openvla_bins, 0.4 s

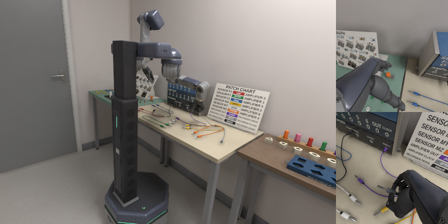R 183 3 1332, -52 79 33, 62 8 78, 1, tips 18 36 105, 18 59 107, 7 45 63, -10 43 55, -22 42 50. L -166 -328 1793, 30 95 4, -21 11 -97, 96, tips 15 12 123, 21 -106 124, 4 -106 125, -13 -107 122, -28 -104 102. Base. Camera 496, 6 -95 -30

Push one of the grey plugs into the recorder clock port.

127 127 131 127 133 129 0 129 128 128 128 128 128 128 128 128 128 128 128 128 128 128 128 128 128 128 128 128 255 128 128 128 128 128 128 128 128 128 128 128 128 128 128 128 128 128 128
